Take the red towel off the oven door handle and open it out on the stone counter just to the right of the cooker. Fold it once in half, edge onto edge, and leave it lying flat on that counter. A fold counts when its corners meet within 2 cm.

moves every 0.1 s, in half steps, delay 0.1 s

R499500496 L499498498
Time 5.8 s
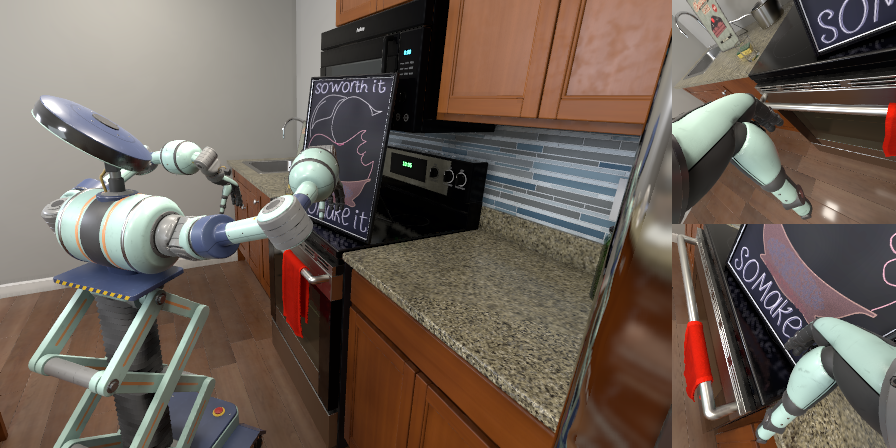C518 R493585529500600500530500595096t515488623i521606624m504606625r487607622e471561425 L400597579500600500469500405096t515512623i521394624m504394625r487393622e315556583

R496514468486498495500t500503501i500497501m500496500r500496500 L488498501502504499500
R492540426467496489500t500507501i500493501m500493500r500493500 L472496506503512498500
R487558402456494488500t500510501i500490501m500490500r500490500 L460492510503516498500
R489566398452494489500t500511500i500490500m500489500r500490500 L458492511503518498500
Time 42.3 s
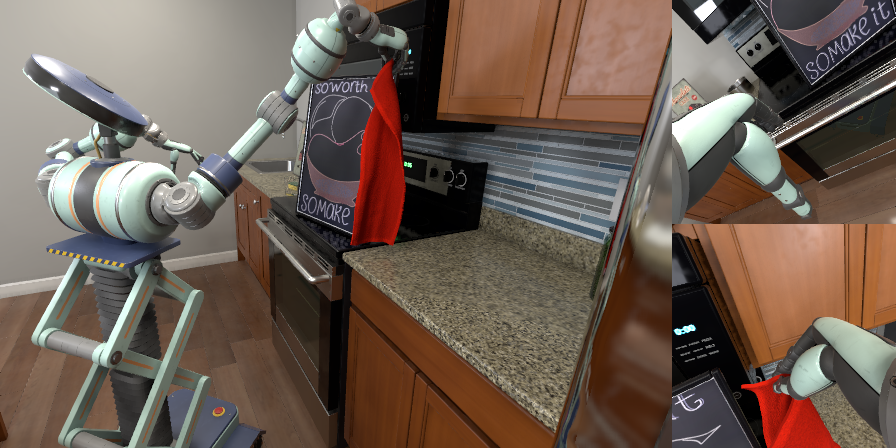C518 R537475523518567572598483491000t514539625i521549625m506549626r488547622e456508507 L356568596515598509417518447096t515512623i521394624m504394625r487393622e249552578

hold
R498498497
hold
hold
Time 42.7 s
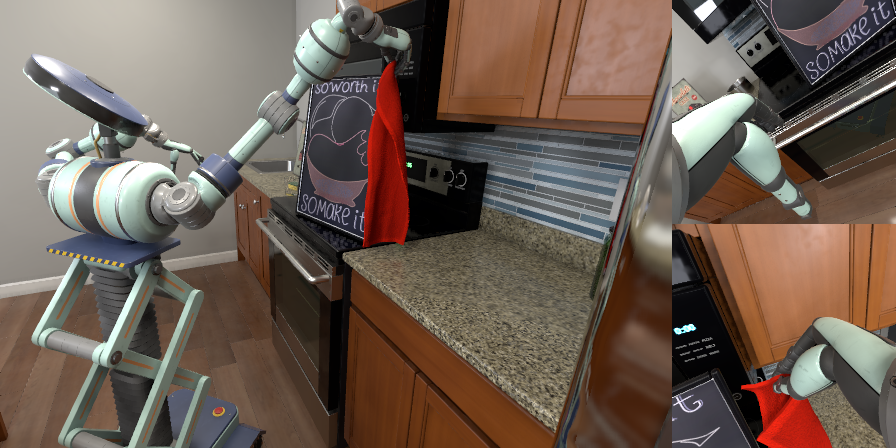C518 R538475523518567572598483491000t514539625i521549625m506549626r488547622e456508507 L356568596515598509417518447096t515512623i521394624m504394625r487393622e249552578

hold
hold
hold
hold
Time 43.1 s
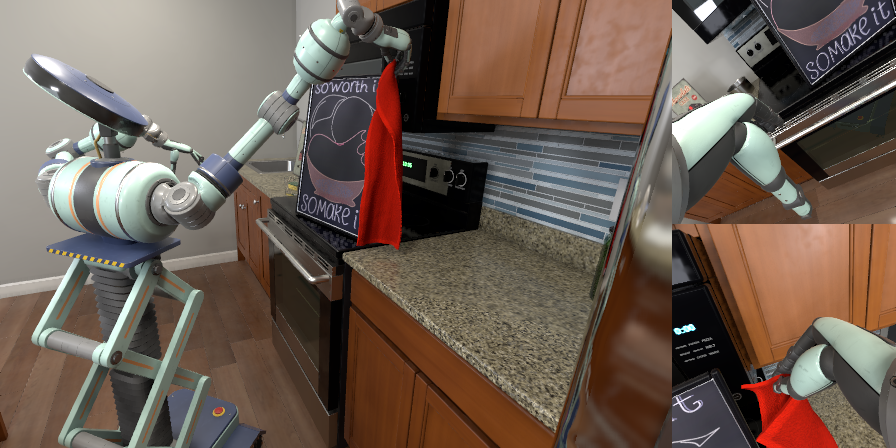C518 R538475523518567572598483491000t514539625i521549625m506549626r488547622e456508507 L356568596515598509417517447096t515512623i521394624m504394625r487393622e249552578

hold
hold
hold
hold
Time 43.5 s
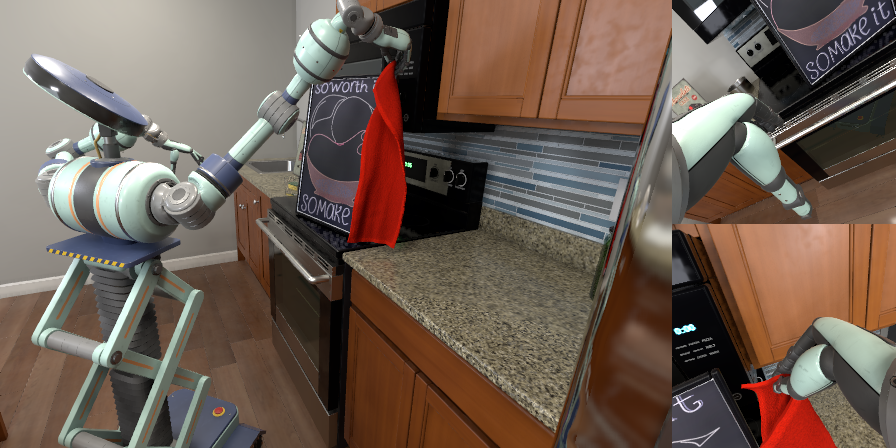C518 R538475523518567572598483491000t514539625i521549625m506549626r488547622e456508507 L356568596515598509417518447096t515512623i521394624m504394625r487393622e249552578

hold
hold
hold
hold
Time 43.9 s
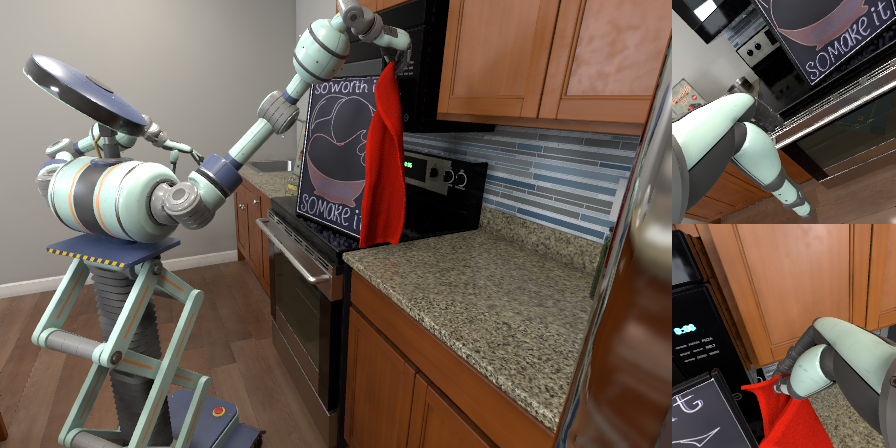C518 R538475523518567572598483491000t514539625i521549625m506549626r488547622e456508507 L356568596515598509417518447096t515512623i521394624m504394625r487393622e249552578

hold
hold
hold
hold
